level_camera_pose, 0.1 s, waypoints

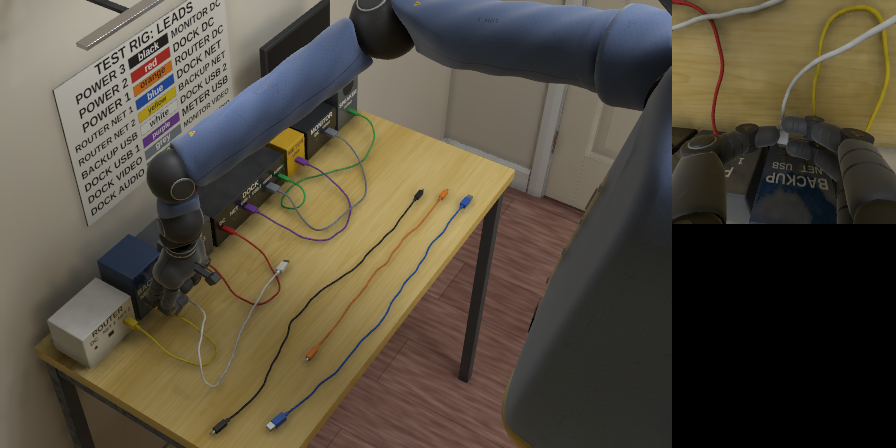R -299 1324 1178, -15 97 22, -57 10 -82, 4, tips 0 -17 160, 15 6 160, -15 14 161. Base. Camera 1370, 0 69 72, 100 0 0
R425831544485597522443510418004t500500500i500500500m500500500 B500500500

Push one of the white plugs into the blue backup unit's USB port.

R425831544485597521444509418000t500508495i500495497m500493497
